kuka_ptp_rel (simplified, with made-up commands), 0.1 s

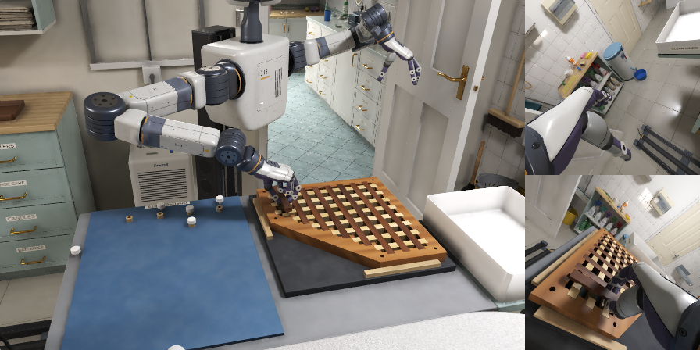R joints 90 102 -105 133 97 -33 -28, 384 -303 76, 17 11 -98, 65 73 20, 13, tips 15 33 124, 24 61 125, 7 61 124, -10 43 56, -22 41 51. L joints 104 71 -73 129 77 -100 70, 451 300 279, 0 0 -100, -96 -30 0, 96, tips 15 12 123, 21 -106 124, 4 -106 125, -13 -107 122, -28 -104 102. Torso joints 677. Base. Camera 921 -1163 700, -51 72 -48, 81 58 1

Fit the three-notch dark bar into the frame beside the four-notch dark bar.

R: PTP_REL {A1 0.01, A2 -0.07, A3 0.00, A4 -0.02, A5 -0.06, A6 -0.01, A7 0.09}
R: GRIP(0.4)
L: PTP_REL {A1 -0.03, A2 0.01, A3 -0.02, A4 -0.05, A5 -0.03, A6 0.04, A7 -0.05}
